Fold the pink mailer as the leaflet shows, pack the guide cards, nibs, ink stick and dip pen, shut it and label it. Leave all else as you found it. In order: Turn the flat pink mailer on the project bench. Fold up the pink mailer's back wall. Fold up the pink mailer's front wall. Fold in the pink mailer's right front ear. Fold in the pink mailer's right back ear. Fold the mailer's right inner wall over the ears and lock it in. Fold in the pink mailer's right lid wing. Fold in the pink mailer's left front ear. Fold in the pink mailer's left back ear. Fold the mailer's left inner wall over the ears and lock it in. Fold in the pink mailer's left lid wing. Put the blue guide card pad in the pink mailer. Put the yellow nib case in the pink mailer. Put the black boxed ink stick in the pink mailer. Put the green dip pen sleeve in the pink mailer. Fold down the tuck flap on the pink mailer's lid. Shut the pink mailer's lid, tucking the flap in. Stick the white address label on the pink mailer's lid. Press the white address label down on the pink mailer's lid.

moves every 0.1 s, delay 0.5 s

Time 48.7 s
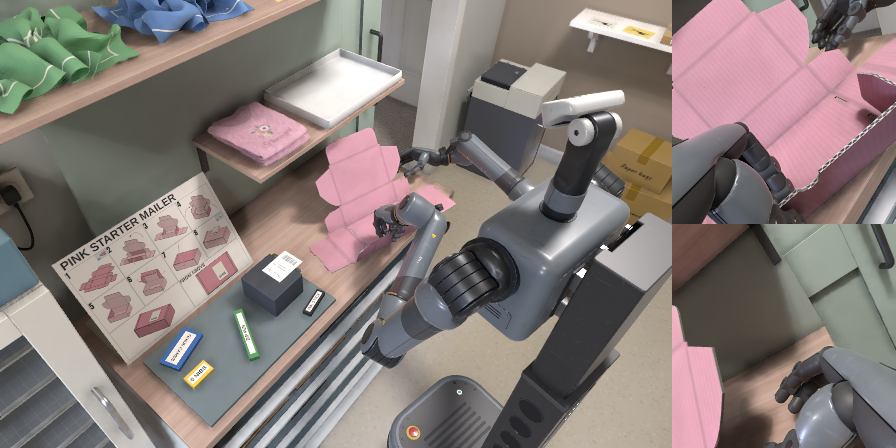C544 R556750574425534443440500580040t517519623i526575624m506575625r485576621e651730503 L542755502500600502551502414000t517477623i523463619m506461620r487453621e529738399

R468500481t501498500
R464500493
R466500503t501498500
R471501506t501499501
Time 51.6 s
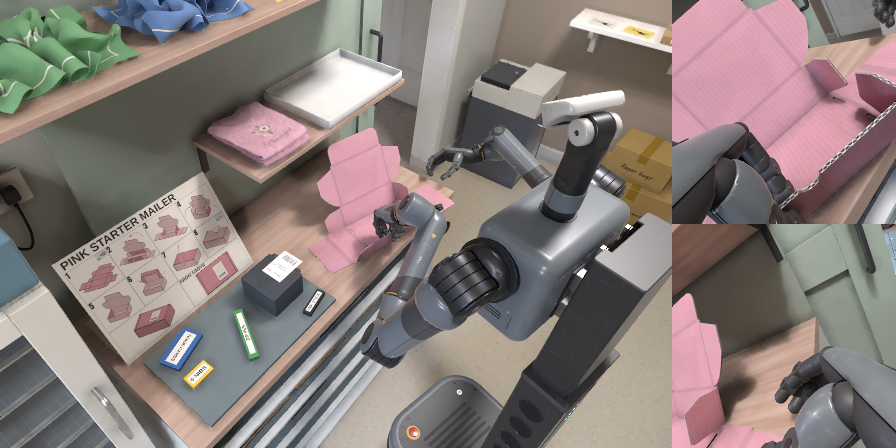C544 R587751571435541436430500571040t517518624i526575625m506575625r485576621e667728501 L542755502500600502551502414000t517477623i523464619m506461620r487453621e529738399

R492501497i501505500 L496488499501500492500t504478494i499514490m500502499
R483500489500498500500 L498495499500500496500
R477500483500496500500
R475500482500495500500
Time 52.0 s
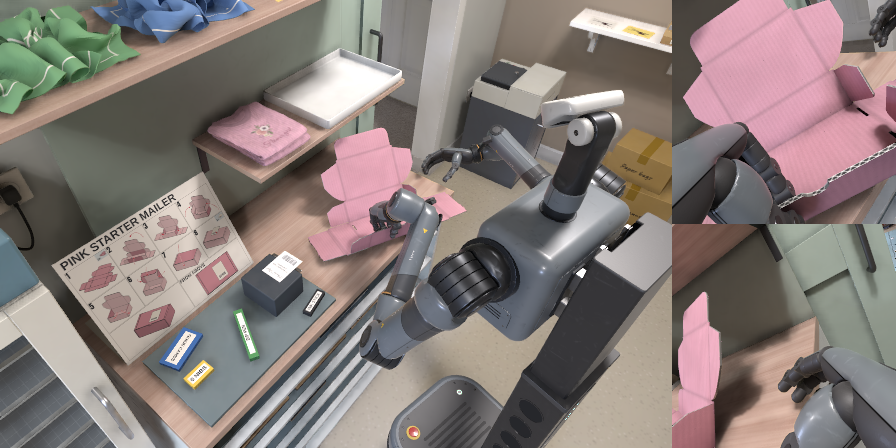C544 R586752572435541436430500571076t517501624i528594625m506594625r483594622e666728502 L540750502512599503550497414000t516477623i523464619m506460620r487453621e528738398

R474500482500495500500 L502505501499500502500
R472499481500494500500 L504515504496500506500
R471498480500493500500 L506522505493500509500
R470498481500493500500 L507524505493500510500
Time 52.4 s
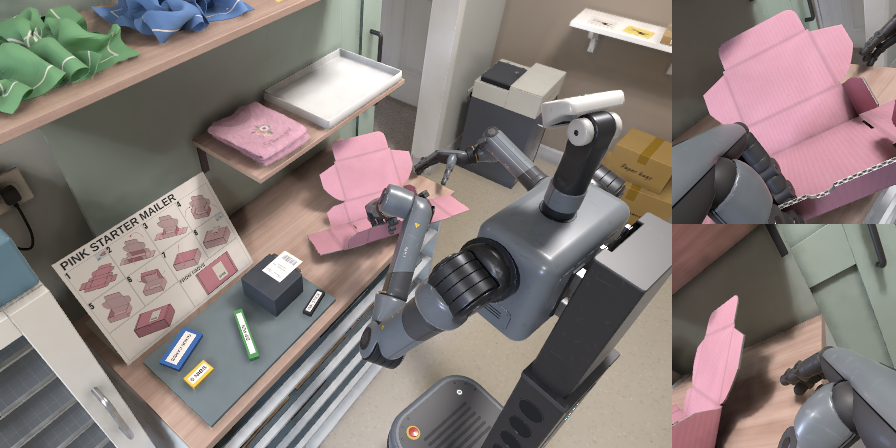C544 R581752569436541434428500570093t517492623i529601625m506602625r483601622e665729502 L539746501521598504549493413000t516477623i523465618m506461620r487453621e528738398

R477499485500495500500 L505519504495500508500
L502509502497500504500t505478494m500503498
R499500498
L501504500
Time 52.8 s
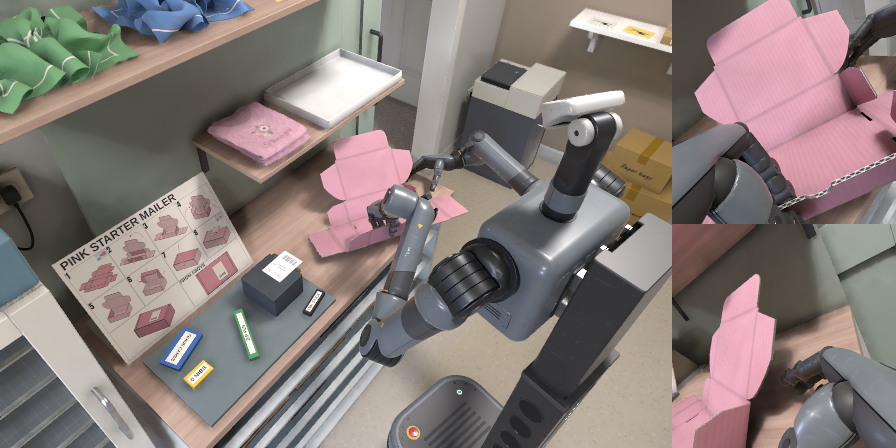C544 R569752560442541429422500563093t517492623i529601625m506602625r483601622e660730501 L540750502515599500550492414000t516477623i523465618m506461620r487453621e528738399

R500501501 L501504500500500500500
hold
hold
Lm500503497
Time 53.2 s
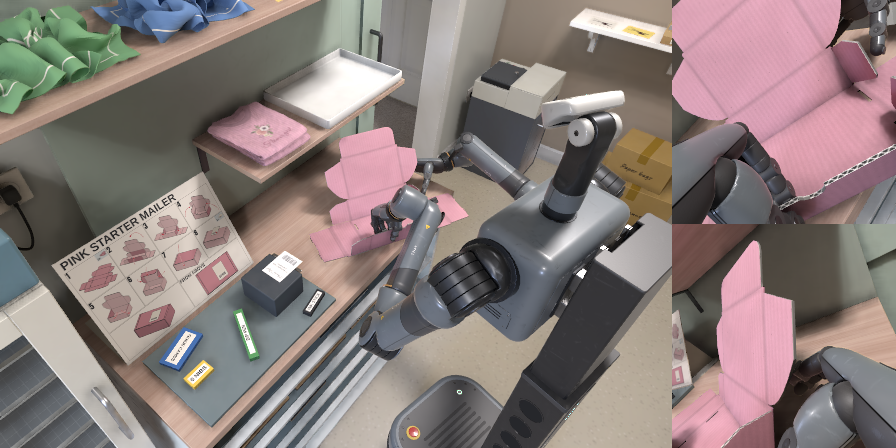C544 R562751555447541426419500558093t517492623i529601625m506602625r483601622e656731502 L541756503506600493551491414000t516477623i522465618m506461620r487453621e528737404

hold
R500501502
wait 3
R503500492500505500500 L500505501497500499500
R505500483500511500500 L500507502495500498500
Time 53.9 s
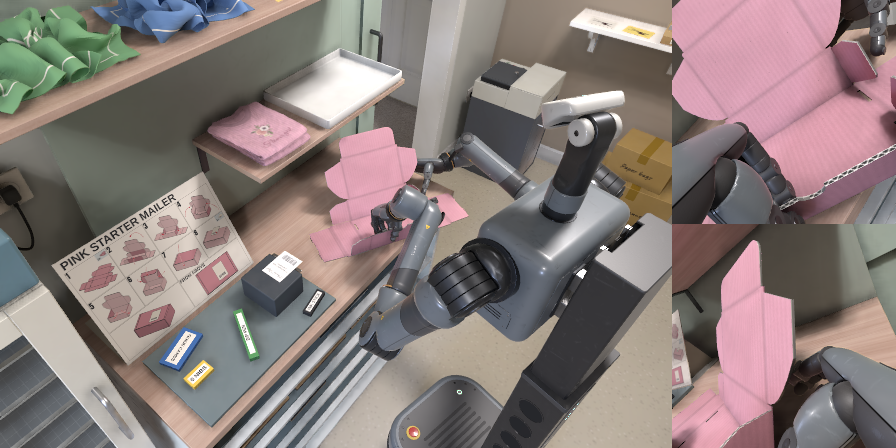C544 R562752555447541426419500558093t517492623i529601625m506602625r483601622e656731501 L541756503506600494551492414000t516477623i522466618m506461619r487453621e528737403

R506500480500514500500 L500508502494500498500t506476494m500504498
R505499481500513501500 L500508502494500498500
R502500487500508501500 L501508501496500499500
R501501491 L501508501
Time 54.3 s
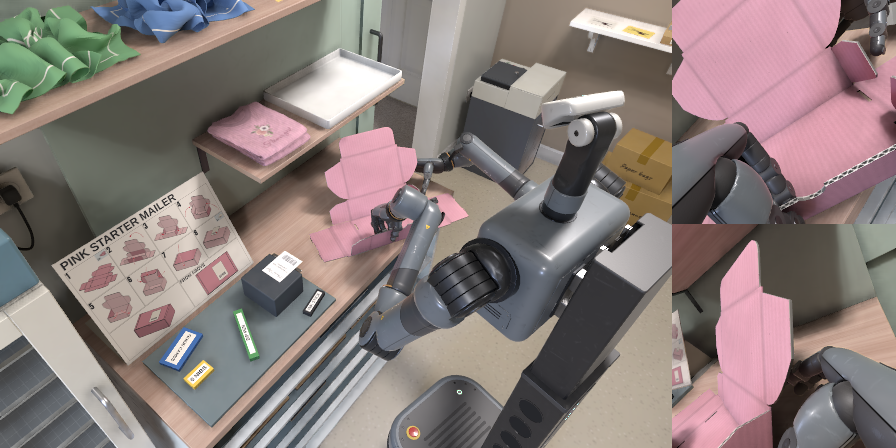C544 R562752555447541426419500558093t517492623i529601625m506602625r483601622e656731502 L541756503506600494551492414000t516477623i522466618m506461619r487453621e528737403

R504501487499501500500 L501508500499500500500
R508500481499502500500
R510500478500503500500
R509500479500503500500
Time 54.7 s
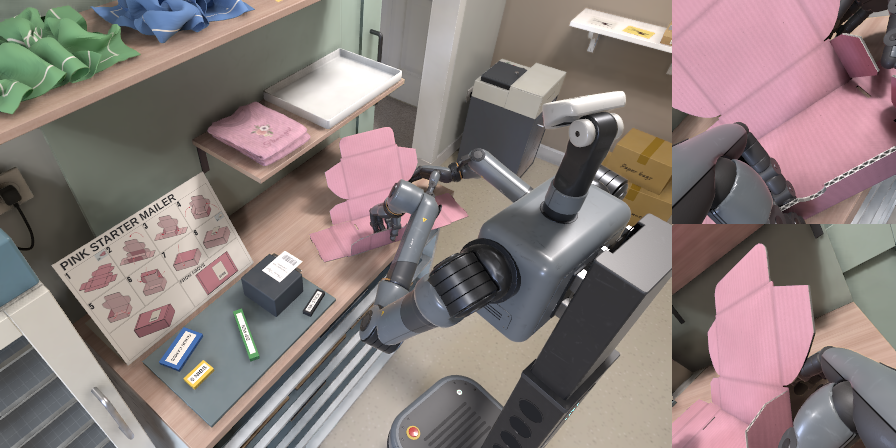C544 R564752546433541438432500573093t517492623i529601625m506602625r483601622e666737488 L541756504509599486550483415000t516478623i522466617m506462619r487453621e529736408

R506501488i500499500
R502501497 Li499512492m500504497
hold
Rm500499500
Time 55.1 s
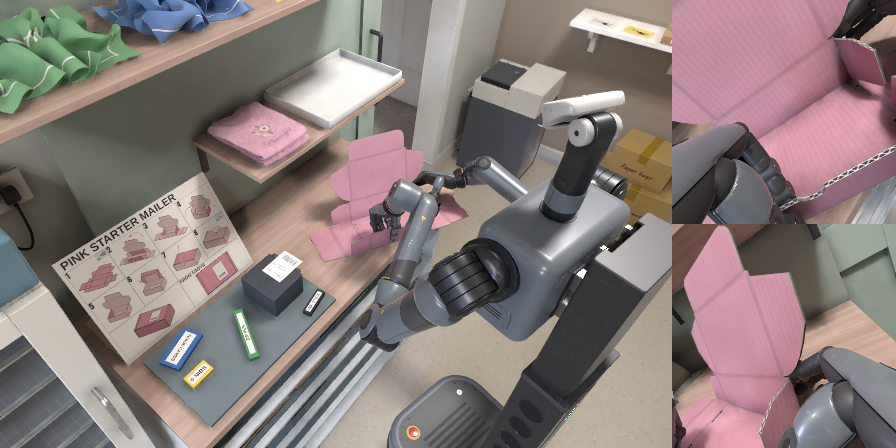C544 R567752540431541440435500576094t517492623i529602625m506602625r483601622e671738481 L541756504509598485550482415000t516478623i522466617m506462619r487453621e529736408

R499501500500500500500i500496501 Lt503474492i500502499m500499501
R495501497500502500500
R491501494500504500500i500496501m500499500
R492501494500503500500i500496501
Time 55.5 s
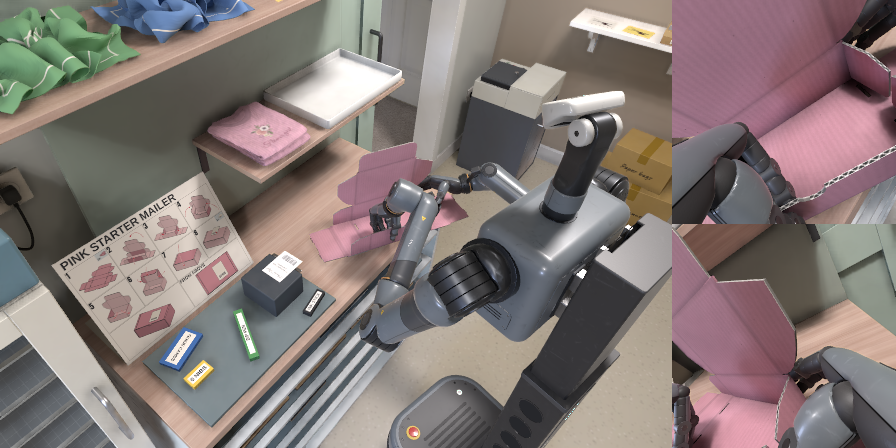C544 R569752535430541442436500577095t517492623i529604624m506603625r483601622e675738474 L541756504509598485550482415000t516478623i522466617m506462619r487453621e529736408

R495501496500503500500
R501502498499508500500i499495502
R505502498499514500500m500498501
R507501499500516500500
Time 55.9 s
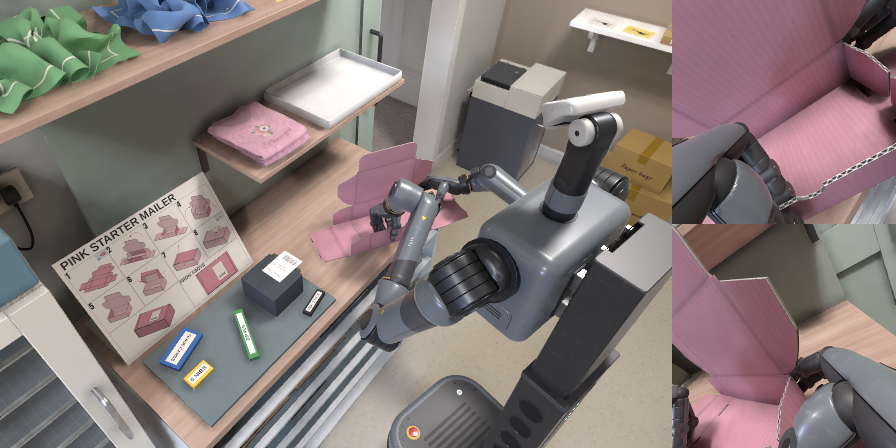C544 R568752535428541444439500579095t517492623i529603624m506603624r483601622e675739473 L541756504509598485550482415000t515477623i522465618m506461620r487453621e529736408

R508501500500516500500i499494501m500499500
R507501501500515500500m500501500e494502468
R506501501500514500500e494500472
R503500501500509500500m500501500e496500483
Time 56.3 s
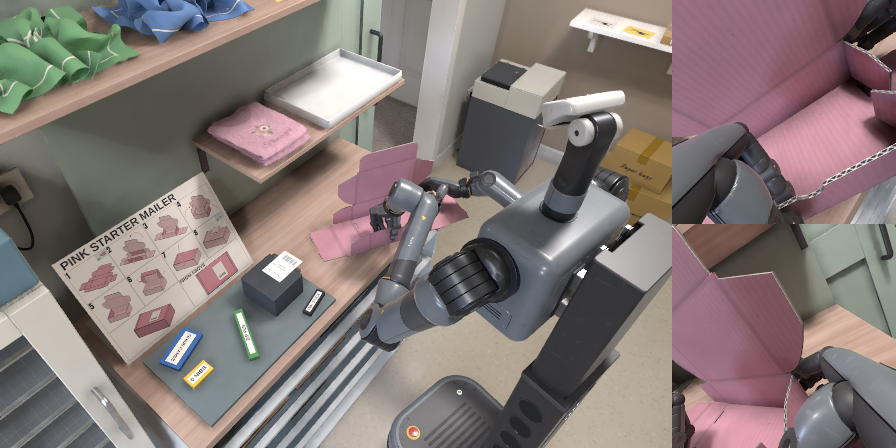C544 R567752534422541452447500585095t517492623i529603624m506602624r483602621e675740468 L541756504509598485550482415000t515477623i523464619m506460620r487453621e529736408

Ri500500501
Ri500501500
R499501501i500501500
hold
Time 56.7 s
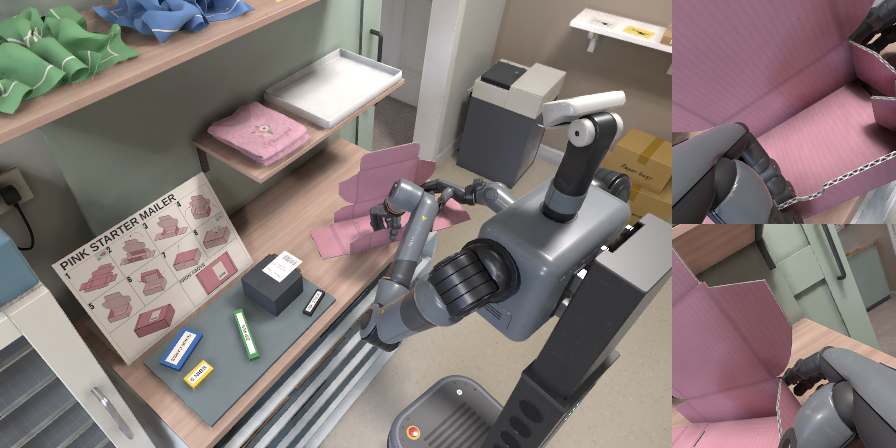C544 R570752534413541471468500595092t517491623i528598625m506601625r483602621e674741454 L541756504509598485550482415000t515476622i523464619m506460620r487453621e529736408

Ri500501500
hold
R498501500
Rt499500500
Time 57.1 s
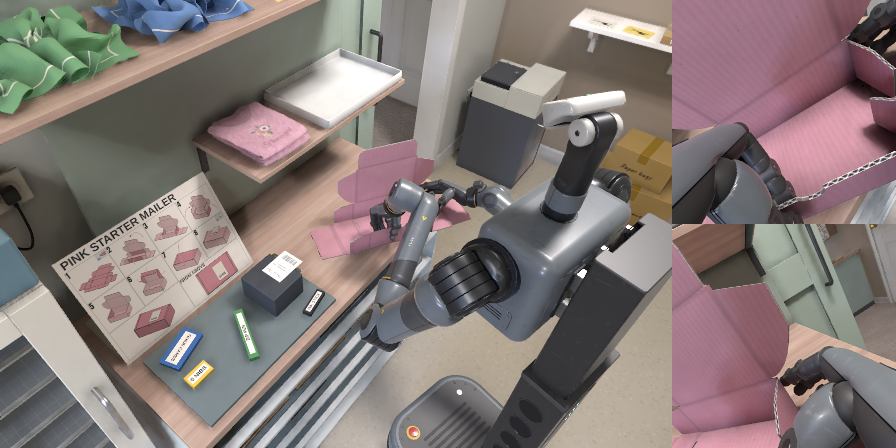C544 R571752534412541476474500596093t517491623i528600625m506602625r483602621e673741450 L541756504509598485550482415000t515476622i523464619m506460620r487453621e529736408

hold
hold
Ri500498500
R507501507500498500500 L500507499t504477493i500505497m500503499
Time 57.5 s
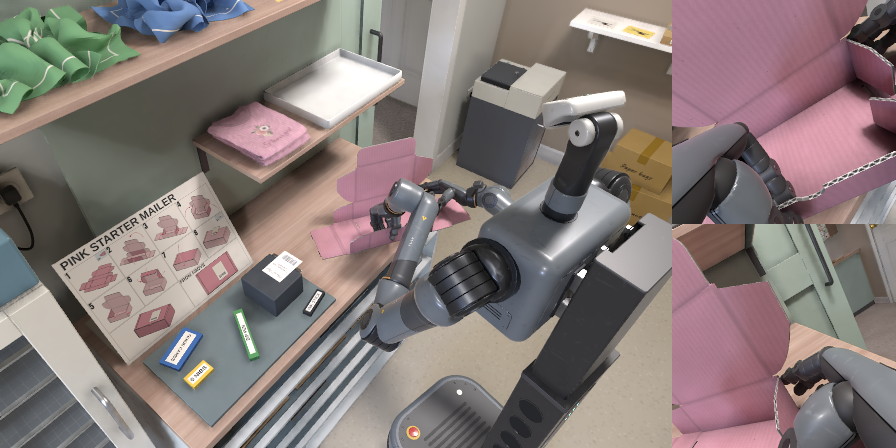C544 R571752534412541476474500596094t517492623i529602625m506602625r483602621e673741450 L541756504509598485550482415000t515476622i523464619m506460620r487453621e529736408

R522501517500496500500 L500505499
R534500526500494500500t501500500 L500503500
R537499528499494500500i500501500e530485530 L500501500
R527499532499491500500e516488536 L499498500501497498500
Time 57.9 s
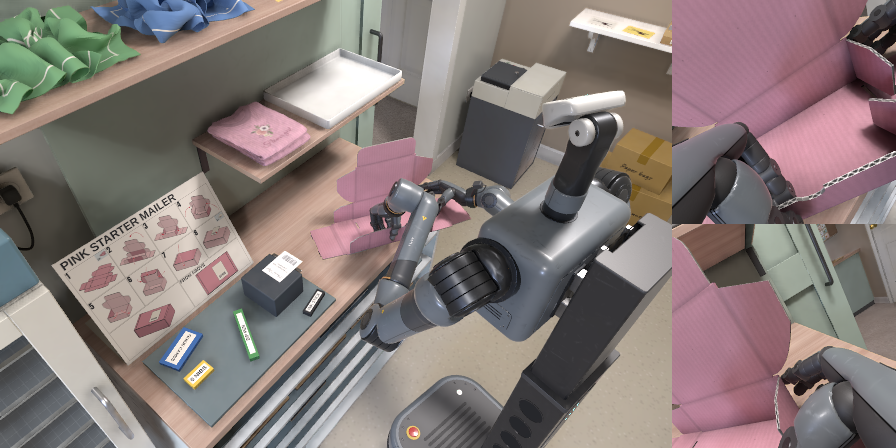C544 R571752534412541476474500596094t516492623i529602625m506602625r483602621e673741450 L541756504509598485550482415000t515476622i523464619m506460620r487453621e529736408

R511501539500486500500i500501500e499491552 L496492500502492495500
R502502546500484500500e485492562 L494487501503489493500
R499503548500483499500e475491564 L494487502504488493500
R499502548500483499500 L494487501504488493500
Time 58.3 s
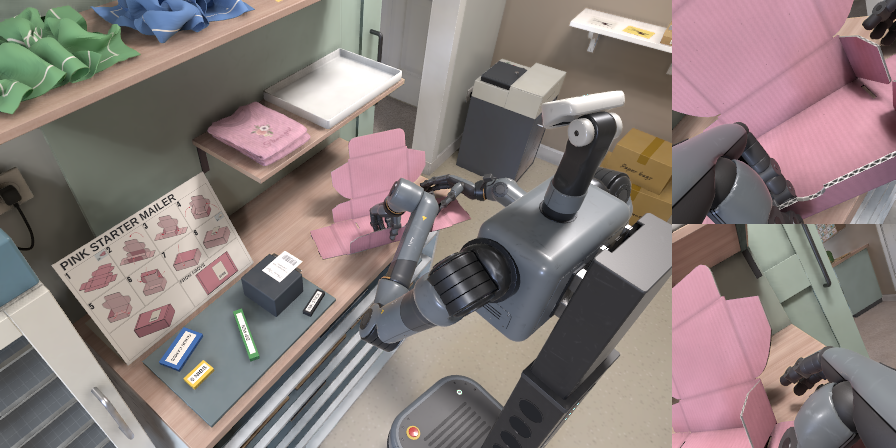C544 R581752542414541470467500594093t517492623i528600625m506602625r483602621e682737458 L541756504509598484550482415000t515476622i523464619m506460621r487453621e529736408

R499502546500483499500 L494487500504488492500
R499502536500487500500 L495489500503490494500
R499501517500494500500 L498495500501495497500
hold
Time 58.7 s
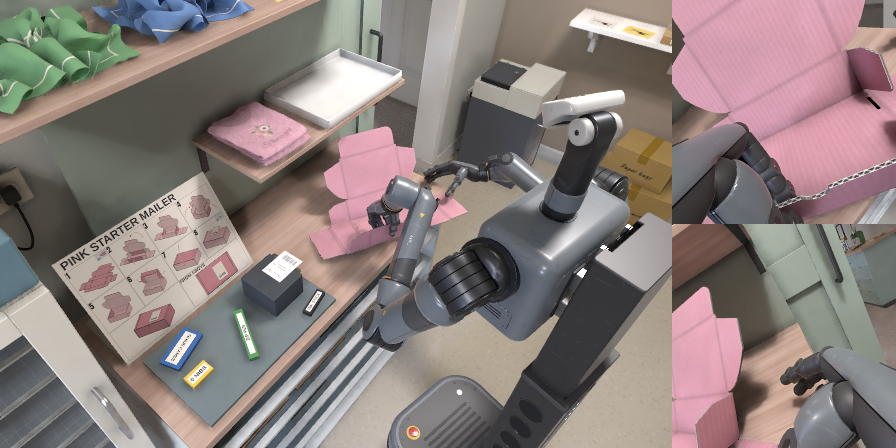C544 R586752559422541453448500586094t517492623i529602625m506602625r483602621e682733479 L540752504518598490559481421000t515476622i523463619m506459621r487453621e530737408

R501500499
Li499507496m500504497
hold
hold
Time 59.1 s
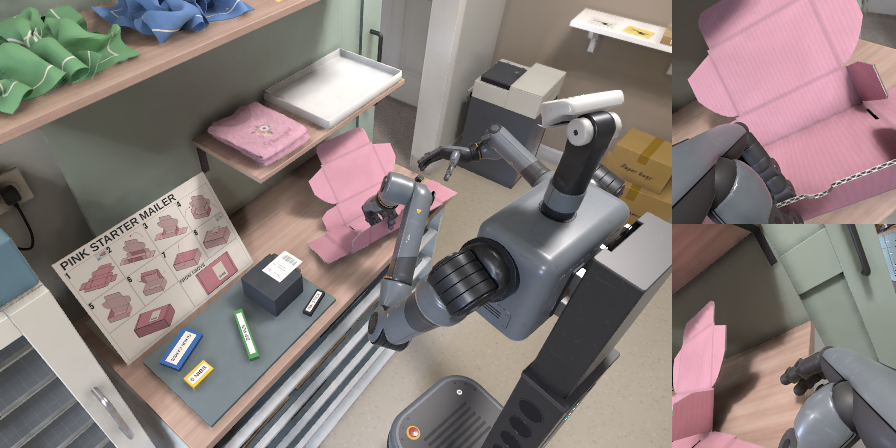C544 R586752575433540437431500573094t517492623i529602625m506602625r483602621e666725505 L538747505527596498568479430000t515476622i523463619m506459621r487453621e534738409

R500501500
L499500500
hold
hold
